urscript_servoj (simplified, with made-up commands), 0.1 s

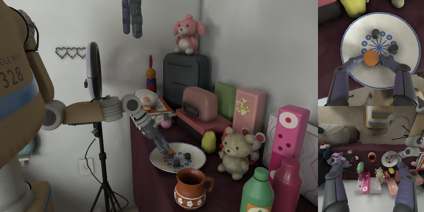R joints 156 -5 -122 79 -73 71 75, 336 -85 482, 0 0 -100, 0 100 0, 126, tips 0 -74 146, 0 74 147. L joints 10 -9 -6 91 9 -66 73, 496 181 28, 55 -12 -82, -22 -98 0, 36, tips 0 27 146, 0 -25 147. Torso joints 600. Camera 267 -577 496, 23 91 -34, 97 -25 0
right: servoj([2.7177, -0.0804, -2.1284, 1.3738, -1.2659, 1.2335, 1.3036])
right: rq_move(0)
right: set_thumb([0.000, -0.074, 0.146])
right: set_index([0.000, 0.074, 0.147])
left: servoj([0.1681, -0.1588, -0.1071, 1.5864, 0.1598, -1.1578, 1.2746])
left: rq_move(183)
left: set_thumb([0.000, 0.027, 0.146])
left: set_index([0.000, -0.025, 0.147])
set_torso([0.600])

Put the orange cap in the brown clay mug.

left: rq_move(215)
left: set_thumb([0.000, 0.022, 0.145])
left: set_index([0.000, -0.019, 0.145])
